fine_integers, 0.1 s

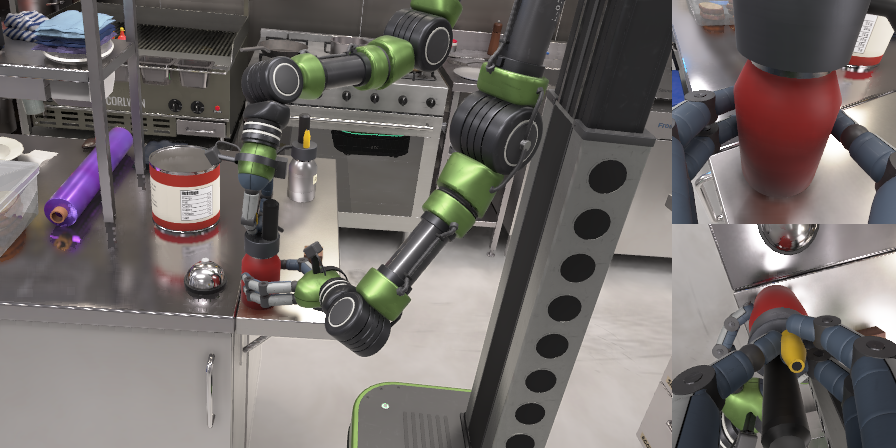R 469 215 149, 5 -9 -99, -7 -99 9, 0, tips 0 -8 143, 12 10 146, -12 4 143. L 450 220 57, 88 -45 -17, -45 -89 0, 57, tips 0 38 145, 12 -36 146, -12 -36 146. Base. Camera 331 1110 652, 0 -88 -48, -99 -5 9
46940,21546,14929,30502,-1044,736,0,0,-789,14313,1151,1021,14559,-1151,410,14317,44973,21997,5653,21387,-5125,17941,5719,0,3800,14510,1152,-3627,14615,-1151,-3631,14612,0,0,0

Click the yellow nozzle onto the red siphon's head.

46677,20996,13644,30377,-1022,620,0,0,56,13960,1151,78,14248,-1152,90,14309,45005,22023,5552,21404,-5121,17919,4217,0,1157,13897,1151,-1490,14175,-1152,-1485,14169,-9,4,2
